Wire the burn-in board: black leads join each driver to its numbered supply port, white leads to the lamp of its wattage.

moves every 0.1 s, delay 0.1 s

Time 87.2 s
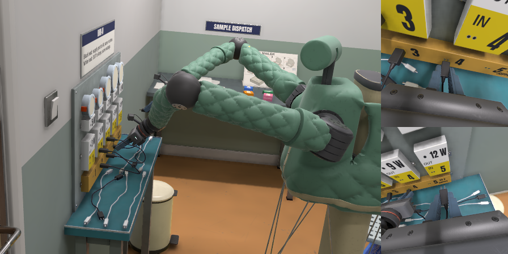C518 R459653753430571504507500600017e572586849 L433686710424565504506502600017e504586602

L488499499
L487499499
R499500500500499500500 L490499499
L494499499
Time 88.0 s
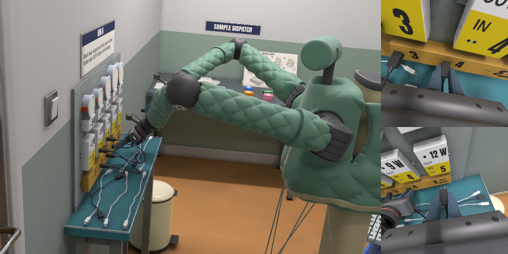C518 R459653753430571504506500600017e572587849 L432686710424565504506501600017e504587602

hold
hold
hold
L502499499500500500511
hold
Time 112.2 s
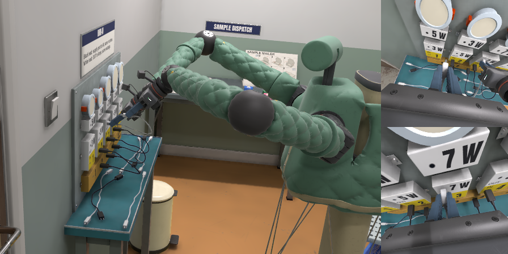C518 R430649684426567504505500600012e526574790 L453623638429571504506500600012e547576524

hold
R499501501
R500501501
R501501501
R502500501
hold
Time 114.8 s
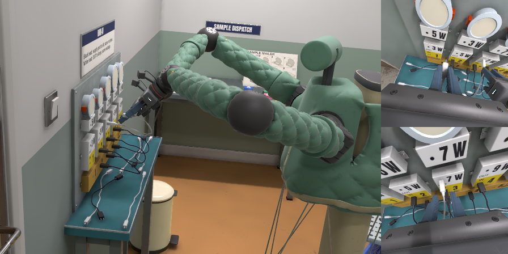C518 R442643685426567504505500600028e530569795 L453623639429571504506500600012e547576523

R559484515500501500500 L500500514
R555489520500503500500e517490520 L499500523
R547497528500506499500e516494520 L498500533
R537505536500508499500e515501522 L498500540
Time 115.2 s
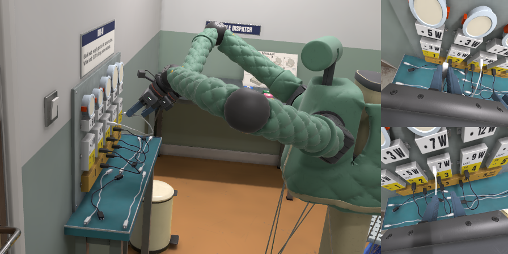C518 R465637690426567505506500600028e539563804 L452623643429571504506500600012e544574527

R525514546500512499500e513509525 L497502546
R513520554500515499500e511514528 L497502548501500500500
R505525561499517498500e511519529 L496502548
R502529563499518498500e510522528 L495502544
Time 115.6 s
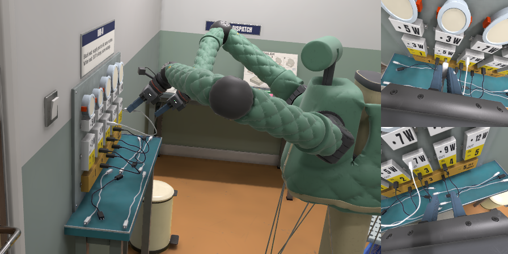C518 R476642707428568515522501598028e546564814 L451625661429571504506500600012e534571541

R501530564500519498500e510524527 L493502538
R501530564500519499500e511525527 L489502532
R500528562500518499500e511525524 L485504524
R501527559500518499500e511523523 L482504518
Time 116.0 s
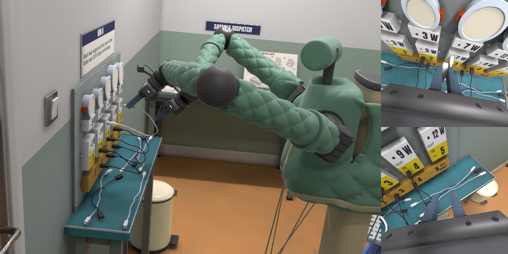C518 R476655733436570532546501589028e552572826 L448626677430571504505500600012e525569556

R501524552500516499500e509521519 L482504512
R501520543501513499500e507517515 L484503507
R501513530501509499500 L488502504
R501508519500506500500 L493501502
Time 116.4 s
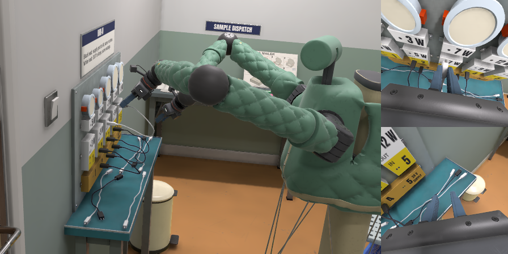C518 R476665755445571545564501577028e558580836 L440628683430571504505500600012e521570563

R501503510500504500500 L496499501
hold
hold
hold
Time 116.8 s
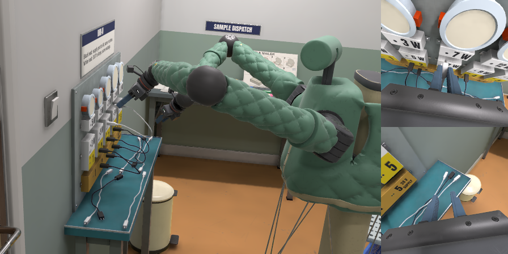C518 R476668761449571549569500573028e559582838 L438629684429571504506500600012e520571564

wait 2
R501499498 L501499497
R500498497
hold
R501498499
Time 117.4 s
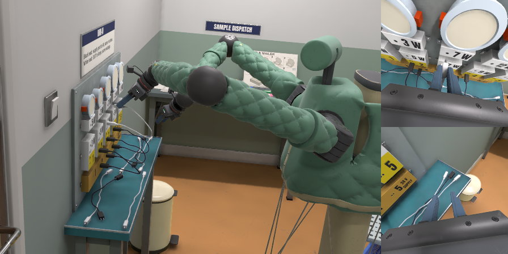C518 R476668761449571549569500573028e559582838 L437629684429571504506500600012e520571564

hold
R501499500500500500494
R499501502500502500500 L499498499
R496504507500506500500 L495498499500501499500
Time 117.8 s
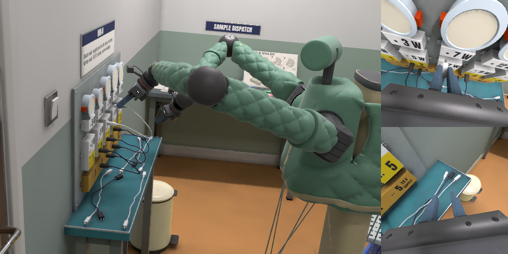C518 R476668761449571549569500573028e559582838 L438629684429571504506500600012e520571564

R490510516500512500500 L492499499
R485516526500518500500 L489499500
R482521532500522500500e482513489 L489499500
R481523534500524500500 L489498500
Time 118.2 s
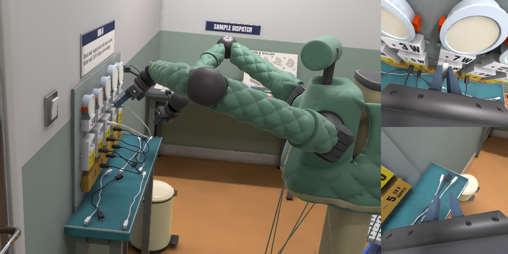C518 R472673767457571556579500561022e556585837 L434629684430571505506500600012e519572565

R480523534501524501500 L490498499
R480524535501525500500 L487499499
R480524534500525500500 L488499499e494504510
R481524532500523500500 L488499499500500501500
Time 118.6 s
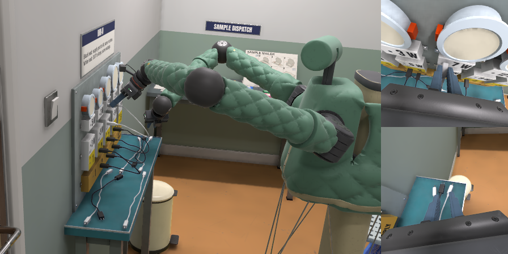C518 R464683782479571567595500530022e550592833 L431629684431572504506500600012e518573566

R484527530500519500500 L490499499
R488529525500514500500e485520490 L494499499
R493526518501508500500 L498499499
R498521509501504501500 L502499498
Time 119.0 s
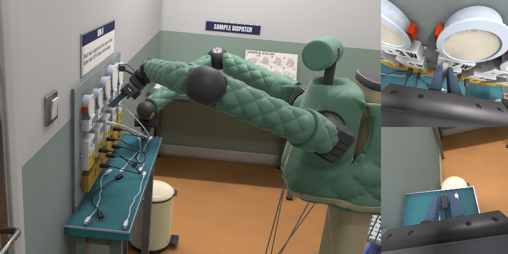C518 R458694795499571570600499502022e545600830 L431629684432573504506500600012e518572567

R501515503500501501500
R502509499 L502499499
R502503495 L502499499
R501500492
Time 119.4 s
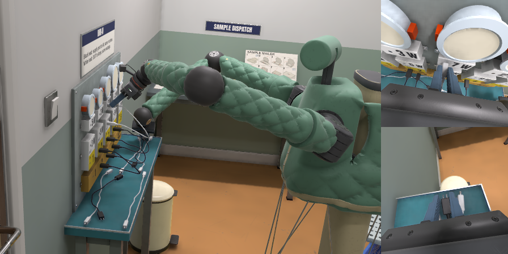C518 R456702797501571571600500499022e543604830 L431629684430571504506500600012e519571566

R501499491
R501498491
R502498492
R501498494
